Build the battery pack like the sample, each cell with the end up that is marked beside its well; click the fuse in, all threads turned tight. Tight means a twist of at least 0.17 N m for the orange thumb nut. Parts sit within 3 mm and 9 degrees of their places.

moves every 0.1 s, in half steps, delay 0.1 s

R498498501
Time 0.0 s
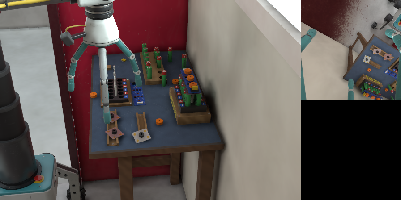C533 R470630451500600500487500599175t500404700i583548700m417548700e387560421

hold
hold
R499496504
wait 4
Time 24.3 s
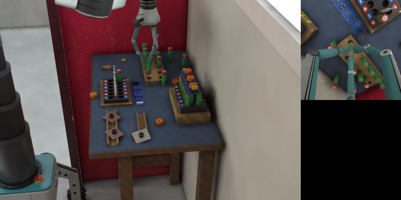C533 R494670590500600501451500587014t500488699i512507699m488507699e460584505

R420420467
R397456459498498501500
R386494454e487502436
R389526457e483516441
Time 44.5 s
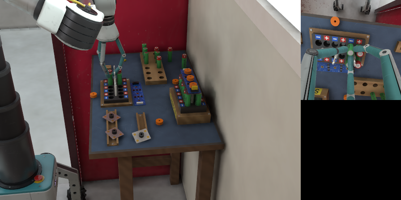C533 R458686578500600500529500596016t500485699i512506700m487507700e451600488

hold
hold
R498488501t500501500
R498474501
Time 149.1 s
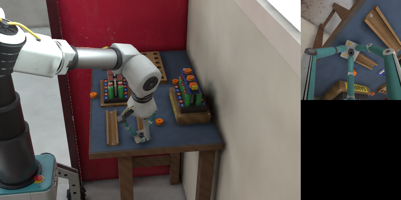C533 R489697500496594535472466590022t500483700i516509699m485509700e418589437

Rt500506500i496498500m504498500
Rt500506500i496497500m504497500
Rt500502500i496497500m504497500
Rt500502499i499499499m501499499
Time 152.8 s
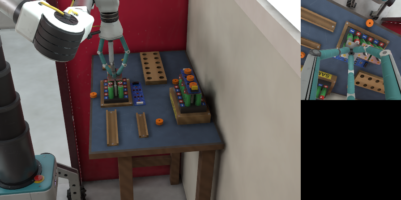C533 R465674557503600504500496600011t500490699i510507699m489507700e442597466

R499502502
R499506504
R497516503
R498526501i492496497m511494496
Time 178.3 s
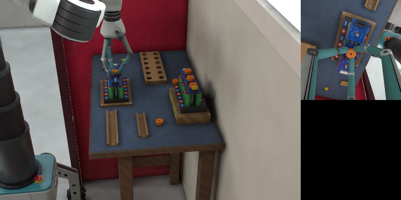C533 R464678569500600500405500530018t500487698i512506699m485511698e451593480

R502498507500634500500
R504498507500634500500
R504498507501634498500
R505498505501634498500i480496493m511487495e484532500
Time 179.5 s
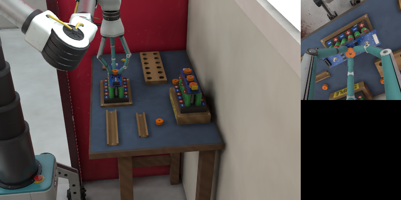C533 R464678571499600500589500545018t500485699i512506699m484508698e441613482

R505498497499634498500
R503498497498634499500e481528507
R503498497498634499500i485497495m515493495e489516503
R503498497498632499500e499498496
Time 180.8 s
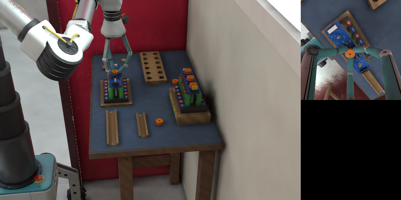C533 R465678570500600500552500415018t500485699i510506699m483508699e437620484

R496498499500458500500i501500500m499500500
R494498498498414499500t500499500i501501500m499501500
R494498500499378498500t500498500i501501500m498502500
R494498500500358500500t500498500i502501500e530448481
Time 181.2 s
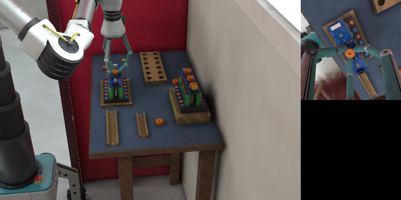C533 R465678570500600500576500434023t500482699i512507699m481508699e439616483

R494498498500352500500t500498499i502502499
R496496501500350500500i502501499m501500500
R497498503500352500500t500499500m502499500
R498498501500352500500i500499500
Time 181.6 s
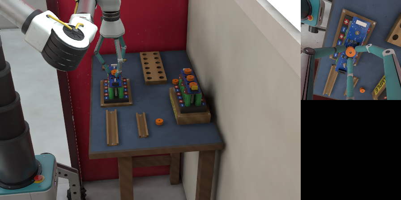C533 R464678570500600500599500516028t500480699i515510699m480509699e444608481

R498498501500352500500i503501500m501500500e523452492
R498498501500352500500t500499500m500501500
R498496501500352500500i503501500
R498498501500352500500m500501500
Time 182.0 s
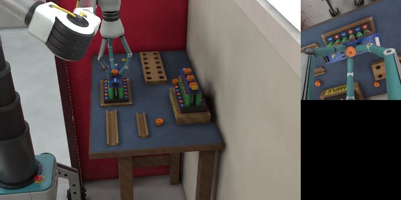C533 R464678570500600500550500586029t500479699i518510699m481509699e448600480

R499496502500352500500i501500501
R498498501500352500500m500501501e518456501
R498498501498352499500
R498498501498352499500m500501500
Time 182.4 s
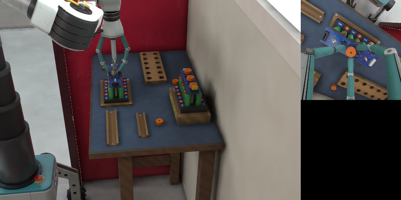C533 R464678569500600500465500594031t500478699i519511700m481511700e451593480

R497498503500352500500
R498498501500352500500
R498498501500352500500e512460501
R498498501500352500500
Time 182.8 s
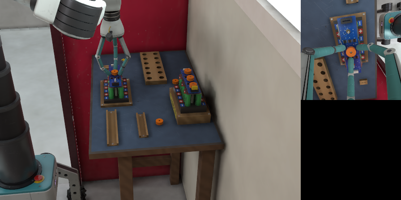C533 R464678569500600500406500533031t500478699i519511700m481511699e453587481

R499498502500352500500
R498498501500352500500
R498498501500352500500
R498496501500352500500e510460503
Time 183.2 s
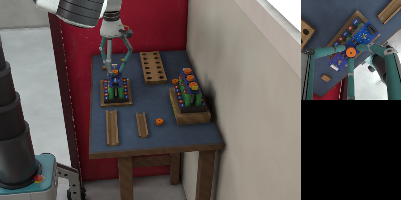C533 R464678570500600500415500448031t500478699i519511700m481511699e455581482

R498496501500352500500
R498498501500352500500
R498498501500378500500e509460507
R499498502500424500500
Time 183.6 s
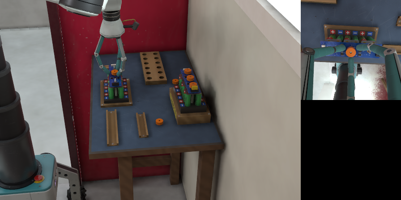C533 R464678570500600500485500401031t500478699i519511700m481511699e457574484

hold
hold
hold
hold
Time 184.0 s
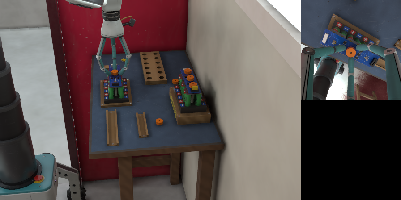C533 R464678570500600500508500400031t500478699i519511700m481511699e458572485

R498498501500514500500t500501501i497499500m502498500
R498498501500528500500t500507501i495498500m504497500
R498498501500538500500t500504500i495498500
R498498501500546500500t500506500i496497500m504498500
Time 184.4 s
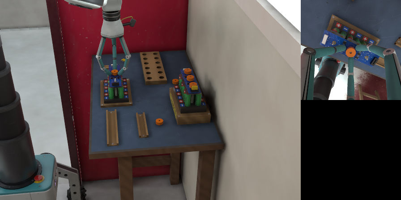C533 R464678570500600500499500400023t500482700i515509700m484509699e458573484

R498498501500570500500t500501500i496497500m504498500
R498498501500600500500t500503499i496498499m503498499
R498498501500622500500t500507497i490497496m507494497
R497498503500630500500t500511496i485495494m512491495
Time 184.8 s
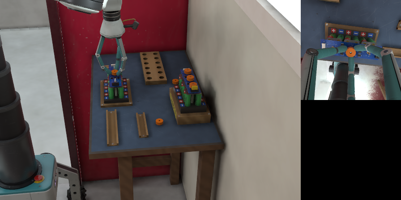C533 R464678569500600500455500411020t500483700i515507700m486509700e456577483

R498498501498632499500t500511496i484495494m513490494e492526492
R497498503498634499500
R497498503498634499500t500511496i483495494m514489494
R497498503500634500500t500507498i487497496m510491496
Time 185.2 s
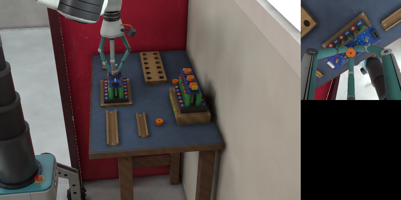C533 R464678569500600500405500469018t500485699i514507699m486509699e455582482

R498496501501634498500t500508497i486497495m511490495
R498496501500634500500t500509497i484496494m513489494
R497496503500634500500t500511497i483494494m515488494
R499496504500634500500t500507498i488497496m511492496e489528495
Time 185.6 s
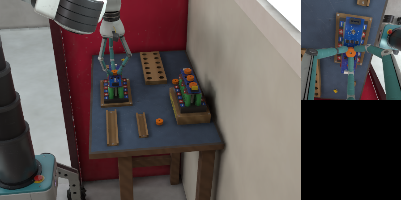C533 R464678569500600500412500547019t500485699i513507699m485508699e453589480

R499496504498632499500t500508498i487497496m512491495
R499496502498632499500
R499496502500634500500t500509497i485496495m513490494
R499498502500634500500t500510497i483495494m514490494
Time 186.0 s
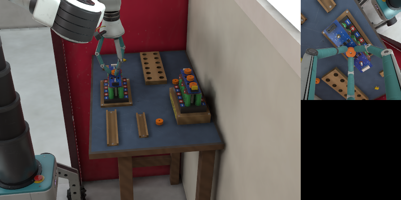C533 R464678569500600500471500596019t500485699i513508699m486508699e451594480

R499498502500634500500t500511497m515489494
R499496502500634500500e484532498
R501496502498634499500
R501496502498634499500i482495494
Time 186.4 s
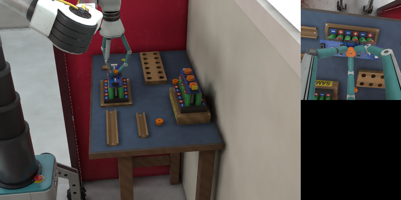C533 R464678570499600500548500588018t500485699i513508699m486508699e448600480

R500498500500634500500
R500498500501634498500
R500496500501634498500e480536499
R500496500498634499500
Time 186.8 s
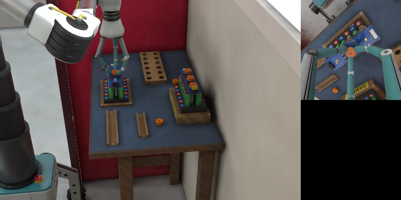C533 R464678570500600500596500527018t500485699i513508699m485508699e444608481

R500496500500634500500
R498496499500632500500t500509497i486497495m513492495
R498496499500632500500t500508497i488498496m512493495e474540505
R498496499498626499500t500507497
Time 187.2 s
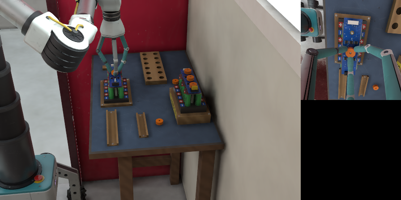C533 R464678570500600501587500450019t500485699i513508699m485508699e440615482

R498496499498590499500t500507498i488498496
Rt500509498i486497496m513491495
R496496501500516500500t500507498i488498496m512492495
Rt500509497i486497495m513492495
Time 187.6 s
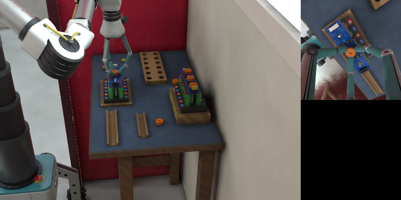C533 R464678570500600500553500415019t500484699i513508699m485508699e438618483

Rt500510497i485497495m515491495
Rt500511496i483496494m516490493
R498496501500494500500t500505498i491498497m508495497
R498496501500486500500t500499500i500499500m500499500
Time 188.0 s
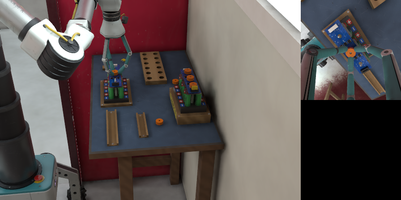C533 R464678570500600500552500415019t500485699i513508699m485508699e438618483

R496496501500458500500i501500500m499500500
R496496501501414498500t500499500i502501500m499501500e520466487
R496498501501378498500t500498500i502501500m499502500
R498498499500360500500t500497500i502501500m498502500
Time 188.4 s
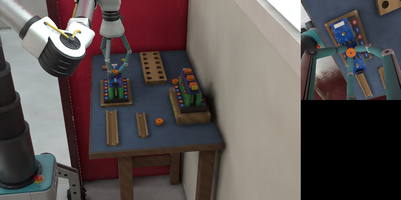C533 R464678570500600500582500443024t500482699i515509700m483509700e441614482

R498498501500354500500t500496500i503502500m498502500
R498498501500352500500i503502500m499501500e525448490
R498498501500352500500
R498498501498352499500
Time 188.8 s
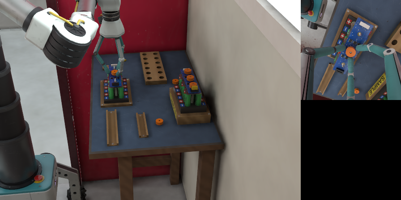C533 R464678570500600500596500527031t500478699i519511700m481511700e445606480

R498498501500352500500
R498498501500352500500
R499498502500352500500e520454495
R499498502500352500500
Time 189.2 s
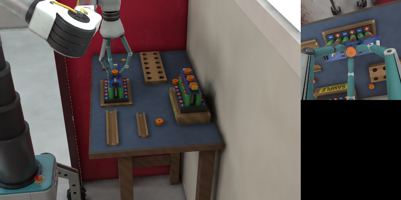C533 R464678569500600500541500591031t500478699i519511700m481511700e448599480

R497498503500352500500
R498498501500352500500
R496498501500352500500
R498496501500352500500e515458500
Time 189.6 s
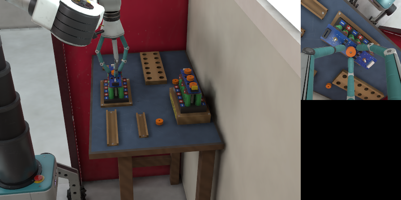C533 R464678569500600500455500589031t500478699i519511700m481511700e451592480

R499496502501352498500
R498498501501352498500
R498498501500352500500
R498498501498352499500e513460506
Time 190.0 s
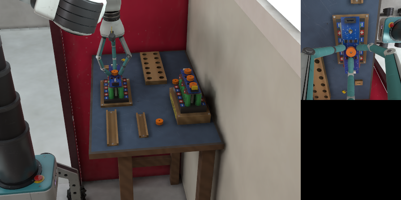C533 R464678569500600500402500522031t500478699i519511700m481511700e454585481

R499498502500352500500
R498498501500352500500
R498498501500352500500
R498498501501352498500e510462509
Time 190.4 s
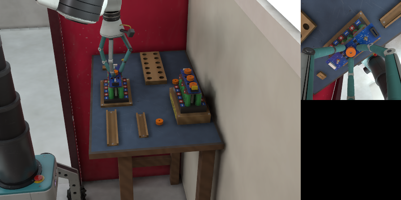C533 R464678570500600500421500439031t500478699i519511700m481511700e456579482

R498498501501352498500
R498496501500352500500
R498496501500378500500
R498498501500424500500
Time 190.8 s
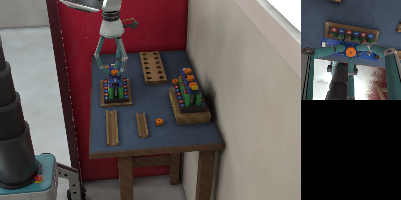C533 R464678570500600500494500400031t500478699i519511700m481511700e458573484

hold
hold
hold
hold
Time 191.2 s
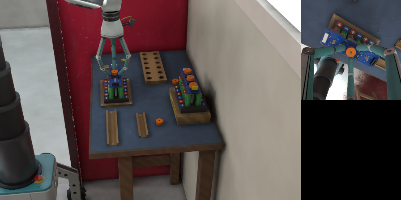C533 R464678570500600500508500400031t500478699i519511700m481511700e458572485

R499498502500514500500t500502500i497498500m503499500
R499498502500528500500t500504500i496497500m505497500
R498498501500538500500t500504500i496497500
R498498501500546500500t500504500i495497500m504497500
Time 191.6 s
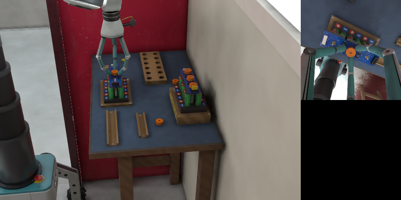C533 R464678570500600500496500400023t500481699i515509700m485509700e457573484

R498498501500572500500t500504500m500500499
R498498501498600499500t500503499i495498498m505497498
R498498501498622499500t500507498i489496496m511493496
R498498501500630500500t500507497i487496495m512492495e492526492
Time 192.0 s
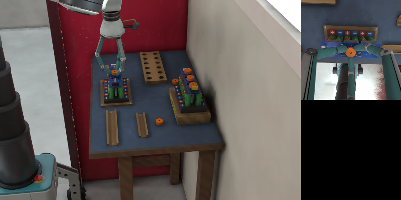C533 R464678569500600500446500416020t500484699i514506700m486509699e456577483

R498498501500632500500m511492496
R497498503500634500500i488497496
R497498503500634500500i487498496
R497496503500634500500
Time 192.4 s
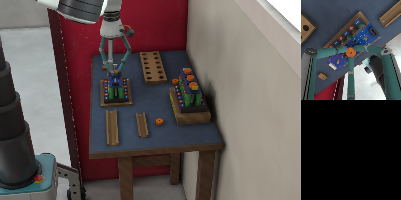C533 R464678569500600500402500479019t500484698i514506699m486509699e455582482

R497496503500632500500
R497496503500634500500e489528493
R499498504500634500500t500507498i485497495m512491495
R499496504500634500500t500506498i487499496m511492496
